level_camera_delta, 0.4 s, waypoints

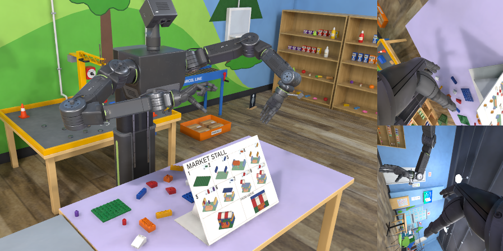R 92 415 1298, 93 31 -19, 36 -69 63, 81, tips 13 -11 103, 20 89 104, 5 90 105, -9 33 56, -17 32 50. L 378 564 1522, -57 60 -56, -1 -69 -73, 81, tips 13 10 103, 18 -89 104, 3 -90 105, -11 -90 102, -24 -88 86. Base. Camera 865, 1 37 93, 100 -3 0

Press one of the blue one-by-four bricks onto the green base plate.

R579625633637522569500t500500500m499500500r500500500l500500500 L500500501500500500500i500500500m500500500
